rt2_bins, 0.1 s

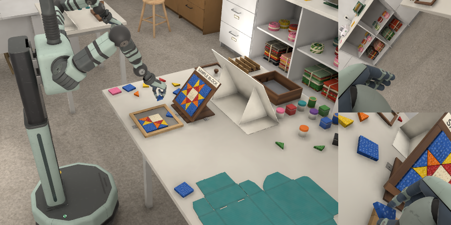R 521 -153 914, 1 1 -100, 99 -17 0, 9, tips 13 24 105, 13 54 106, 5 37 57, -8 35 50. L 441 400 1050, -1 1 -100, -99 -17 1, 81, tips 13 10 103, 18 -89 104, 3 -89 105, -11 -90 102. Base. Camera 3 -1663 1929, 29 77 -57, 94 -35 0

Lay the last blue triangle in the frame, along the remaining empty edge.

0 121 123 128 128 128 101 255 128 128 128 128 128 128 128 128 128 128 128 127 128 128 128 128 128 128 0 128 128 128 128 128 128 128 128 128 128 128 128 128 128 128
